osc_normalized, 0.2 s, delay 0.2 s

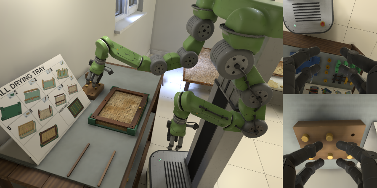R 636 -149 85, 30 -8 -95, 26 97 0, 23, tips 18 -19 146, 18 19 147, -18 20 147, -18 -19 147. L 193 191 -9, 0 0 -100, 7 100 0, 35, tips 19 25 146, 18 -25 147, -18 -25 147, -18 25 147. Base. Camera 410 785 665, -6 -83 -56, -100 0 10

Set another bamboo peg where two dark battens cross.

[0.000, 0.001, -0.016, 0.000, 0.000, 0.000, 0.64, 0.000, 0.000, 0.000, 0.000, 0.000, 0.000, 0.000, 0.000, 0.000, 0.000, 0.000, 0.000, 0.000, 0.000, 0.000, 0.000, 0.000, 0.000, 0.45, 0.000, 0.000, 0.000, 0.000, 0.000, 0.000, 0.000, 0.000, 0.000, 0.000, 0.000, 0.000, 0.000, 0.000, 0.000]
